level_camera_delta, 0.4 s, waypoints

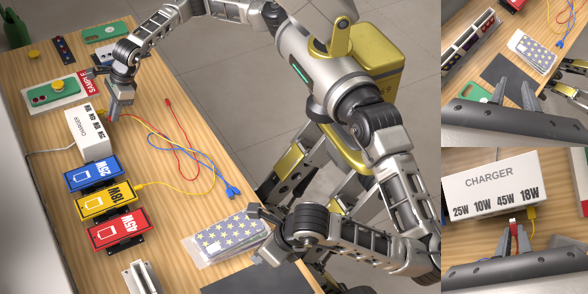R -341 1166 1235, -30 94 -15, -45 0 89, 15. L 56 1041 681, -37 88 29, 61 0 79, 32. Base. Camera 1965, -2 73 69, 100 3 0

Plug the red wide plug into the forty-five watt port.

R486499493500500500485 L500500500500500500499 B500500500
